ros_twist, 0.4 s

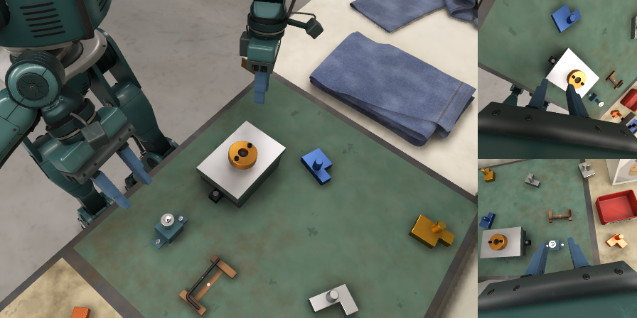R 461 -176 197, 58 7 -81, 12 -99 0, 40. L 475 147 170, 19 -17 -97, 41 -88 24, 36. Base. Camera 739 -323 746, -29 46 -84, 78 62 7

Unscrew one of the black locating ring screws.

right_twist: {linear: {x: 0.000, y: 0.000, z: 0.000}, angular: {x: 0.00, y: 0.00, z: 0.00}}
right_gripper: {position: 0.040}
left_twist: {linear: {x: 0.046, y: -0.099, z: -0.013}, angular: {x: 0.43, y: 0.07, z: -1.46}}
left_gripper: {position: 0.036}
cmd_vel: {linear: {x: 0.000, y: 0.000}, angular: {z: 0.000}}
